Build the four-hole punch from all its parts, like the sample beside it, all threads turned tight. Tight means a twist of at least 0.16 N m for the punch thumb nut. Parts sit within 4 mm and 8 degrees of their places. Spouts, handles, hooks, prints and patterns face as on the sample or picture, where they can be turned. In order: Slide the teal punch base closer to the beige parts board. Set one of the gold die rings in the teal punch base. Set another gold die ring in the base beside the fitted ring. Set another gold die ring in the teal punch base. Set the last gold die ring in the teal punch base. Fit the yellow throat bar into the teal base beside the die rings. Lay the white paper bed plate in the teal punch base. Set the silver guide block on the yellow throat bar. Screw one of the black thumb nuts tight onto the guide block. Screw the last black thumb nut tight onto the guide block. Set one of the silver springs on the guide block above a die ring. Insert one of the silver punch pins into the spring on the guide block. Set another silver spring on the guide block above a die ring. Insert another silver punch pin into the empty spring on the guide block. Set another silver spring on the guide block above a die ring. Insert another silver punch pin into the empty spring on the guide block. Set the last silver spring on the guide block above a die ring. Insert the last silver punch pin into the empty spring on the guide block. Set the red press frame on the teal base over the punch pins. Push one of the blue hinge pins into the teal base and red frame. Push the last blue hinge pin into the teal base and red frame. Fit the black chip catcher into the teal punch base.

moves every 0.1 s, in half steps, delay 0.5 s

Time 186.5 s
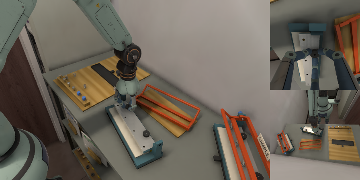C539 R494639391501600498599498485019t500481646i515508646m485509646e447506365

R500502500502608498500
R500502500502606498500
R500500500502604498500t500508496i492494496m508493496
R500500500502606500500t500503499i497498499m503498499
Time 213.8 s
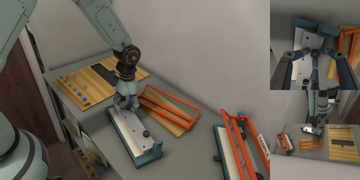C539 R493639391502600499596499530030t500476647i520512646m480512647e447507365

R500500500498392500500
R500500500498396500500
R500500498498396500500
R498500500498394502500
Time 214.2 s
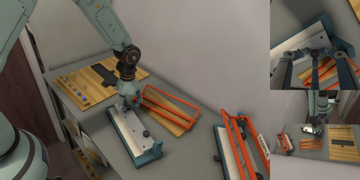C539 R493639391502600499545500589030t500476647i520512646m480512647e447507365

R500500500498392502500
R500500500498394500500
R500500498498402500500
R500500498498440500500
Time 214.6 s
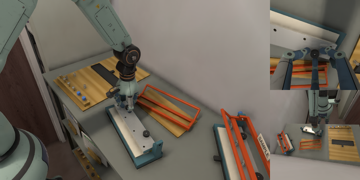C539 R493640391502600499466502594030t500476647i520512646m480512647e447507365

R500500500500476500500
R500500502500496500500
R500500500t500506499i496497500m505497499
hold
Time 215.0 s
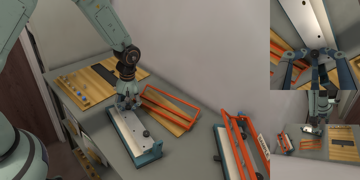C539 R493640391502600499409502541030t500476647i520512646m480512647e447507365

Rt500506500m505497500
Rt500499500i496497500m500499500
Rt500499500i496498500
Rt500505498i496498498m505497498
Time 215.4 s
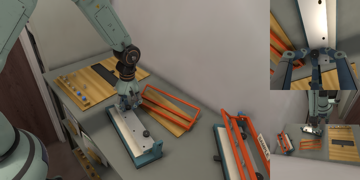C539 R493640391502600499403502523030t500476647i520512646m480512647e447507365

Rt500510496i493496495m510494495
Rt500511496i492495495m512493495
hold
Rt500508497m510493495
Rm509493495
hold
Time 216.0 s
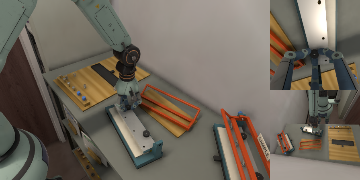C539 R493639391502600499403502523022t500480647i515509647m483510647e447507365

hold
R500500500500538500500t500513494i487492493m514490492
R500500500502578500500t500515493i484490491m517488490
R500500500502592500500t500516492i482490489m518487488
R500500500502592498500t500518491i480488488m520486487
R500500500502592498500t500520490i479487486m523485485
R500498500502584500500t500521489i478486485m524484484
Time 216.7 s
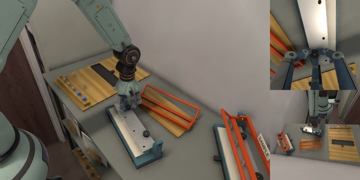C539 R493640391502600499404502527020t500481647i515509646m485510647e447507365

R500498500500552500500
R500500500500518500500
Rt500518491i481487488m520485486
Rt500515493i485489491m516488490
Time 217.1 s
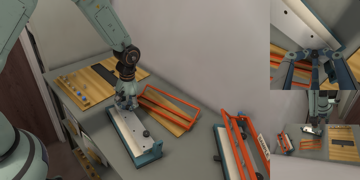C539 R493640391502600499443502582019t500482646i514509646m485509646e447507365

R500498500500506500500
R500498500500538500500
R500500500502574500500m516487490
R500500498502590500500t500516492i484489490m517487489
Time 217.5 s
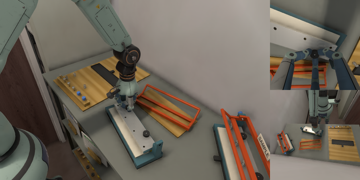C539 R493640391502600499472502596018t500482646i514509646m486510646e447507365

R500500498502590498500t500518491i481487488m520485487
R500500500502592498500t500520490i479486486m522484484
R500498498502586500500t500521489i478485485m523483483
R500500498502554500500
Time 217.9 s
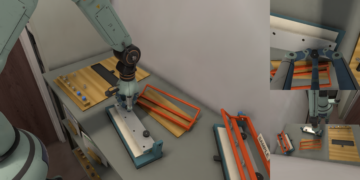C539 R493640391501600498492502600019t500482647i514509646m485509646e447507365

R500500498500518500500
hold
Rt500518490i481486487m521484485
R500498500500504500500t500520489i479485485m523483483
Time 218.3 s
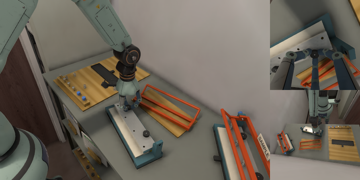C539 R493640391502600499557500582018t500482646i514509646m485509646e447507365

R500498498500536500500
R500500498502570498500t500518491i482486488m520485486
R500500498502584498500t500515493i485487490m517486489
R500498498502580498500t500517491i482486488m519485487
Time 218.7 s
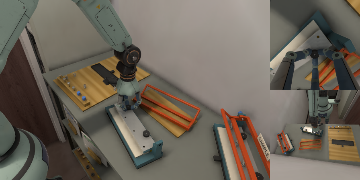C539 R493640391501600499569500572018t500482646i514509646m485509646e448507365

R500500498500550500500t500519490i479485486m522483485
R498500498500516500500t500521489i478485485m522483484
hold
hold
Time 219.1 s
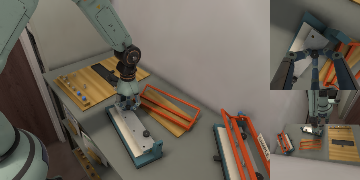C539 R493640391502600499590499544018t500482646i514509646m485509646e448507365

R498498500500536500500
R500498498502572500500
R500500498502586498500
R498500498502582498500
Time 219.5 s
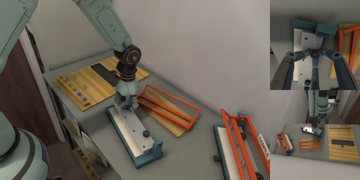C539 R494640391501600499599499514018t500482646i514508646m486509646e448507365

R498498500500550500500
R498498500500520500500
hold
hold
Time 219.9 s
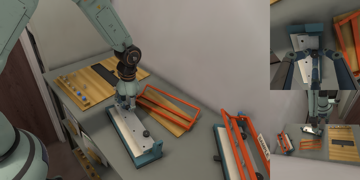C539 R494640391501600499598499479018t500482646i514508646m486509646e448507365

hold
hold
hold
R498500500500504500500i479484485m522482484
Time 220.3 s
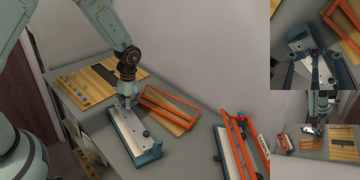C539 R494640391501600499587498450018t500482646i514509646m486509646e448507365

R498500500500536500500
R498498498500570500500
R498498500502582498500
R498500500502580498500
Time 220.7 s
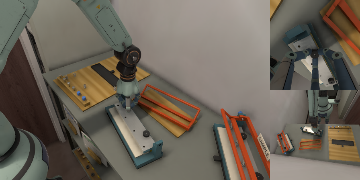C539 R494640391501600499587498450018t500482646i514509646m486509646e448507365

R498498500500550500500
R500498500500518500500
hold
Rt500518491i481486488m518483487
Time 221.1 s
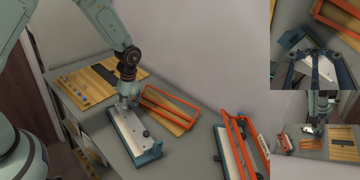C539 R493640391501600499564498423018t500482646i515508646m486509646e448507365

Rt500515493i486489491m514485490
hold
hold
R498498500
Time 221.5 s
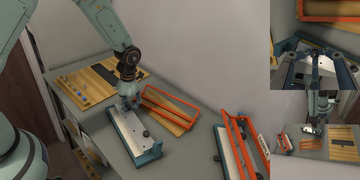C539 R493640391501600499538499407018t500482646i515508646m486509646e448507365

hold
Rt500517492i484487490m516485489
Rt500519491i482486488m518484487
Rt500520489i480485485m520483484
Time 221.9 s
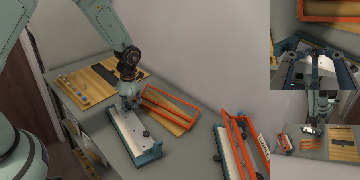C539 R493640391501600499538499408019t500481647i515508646m485509646e448507365

R498498500500520500500t500521489i478484485m521482484
R498498500500554500500
R498498500500580498500i479484485
R498498500502588498500
R498498500502568500500
R500498500500534500500
Rt500519490i481487487m517483487
Rt500520489i480486486m519482485
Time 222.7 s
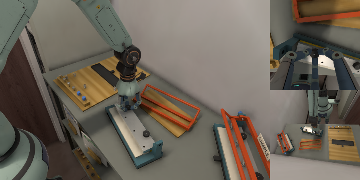C539 R493640391501600499521499402018t500482647i515508646m485508646e448507365

Rt500521489i478485485m520482484
R500498502500516500500
R500498502500546500500
R500498500502566500500
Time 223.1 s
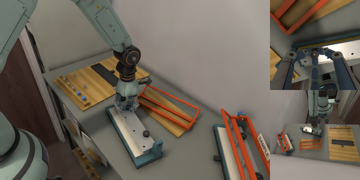C539 R493640391501600499473499404018t500481647i515507646m486509646e447507365

R500498500502570498500
R500498500500556498500
R500498500500528500500i477488485m519480485
R502498500
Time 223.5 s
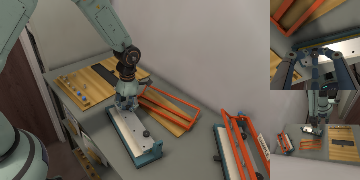C539 R493640391501600499464499407018t500481647i515507646m486509646e447507365

Ri475489484m518480485
hold
R502498498500502500500t500511495i486494493m510491494
R502498498500504500500t500499500i500499500m501500500
